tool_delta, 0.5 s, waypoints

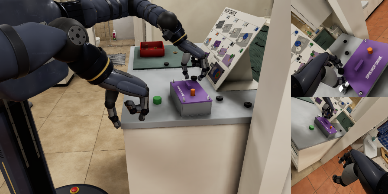R -47 280 449, 0 100 0, 90 0 43, 27, tips 15 17 124, 15 75 125, 6 43 74, -10 41 66, -21 39 59. L 168 335 824, -1 100 -1, -97 0 25, 32, tips 15 -23 125, 24 -71 125, 6 -70 125, -10 -40 66, -21 -40 59. Base. Camera 1286, -2 45 89, 100 4 0

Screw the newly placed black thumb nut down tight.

R500500500500500500499t500500500i500500500m500500500l500499499 L500498500501500378499t500501500i500500500m500500500r500500500l500501501 B500500500
